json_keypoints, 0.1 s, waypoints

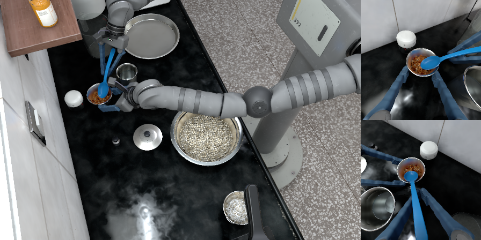R 745 -270 931, 46 29 -84, 64 -77 8, 0. L 774 -167 906, 46 -58 -67, -78 -63 0, 66. Camera 814 514 1941, -21 -42 -88, -91 42 1
{"right": {"points": [689.8, -305.2, 1031.9, 738.3, -262.1, 930.4, 751.0, -277.5, 932.0]}, "left": {"points": [718.2, -97.9, 986.2, 740.6, -194.3, 906.0, 807.3, -140.5, 905.7]}}

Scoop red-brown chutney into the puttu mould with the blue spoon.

{"right": {"points": [676.5, -314.6, 1010.2, 738.3, -260.0, 922.5, 750.3, -276.0, 923.2]}, "left": {"points": [718.1, -97.3, 985.9, 740.6, -193.7, 905.6, 807.2, -139.9, 905.4]}}
